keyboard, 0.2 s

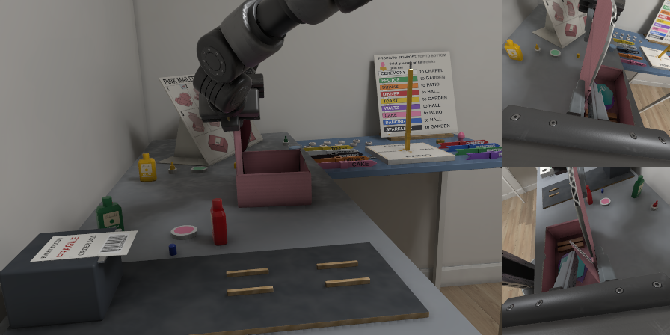R -28 125 1060, -2 57 -82, -100 1 3, 29. L -40 124 896, 4 42 91, 100 -1 -4, 7. Base. Camera 305, -1 25 97, 100 5 0

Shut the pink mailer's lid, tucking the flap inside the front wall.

R> d3 w16 z22 L> x7
